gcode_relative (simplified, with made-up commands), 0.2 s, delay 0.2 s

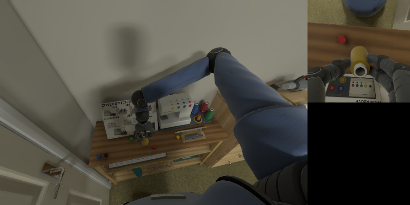R 548 -46 115, 0 0 -100, 1 100 0, 32, tips 0 -28 176, 15 27 178, -15 28 178. Base. Camera 137 -21 879, 68 -15 -71, -22 -98 0

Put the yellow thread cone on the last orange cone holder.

G91 G1 X4.9 Y-54.3 Z9.8 A0.2 B-0.1 C2.2 S17.2
M100 (index) 0.0 -0.5 -1.0
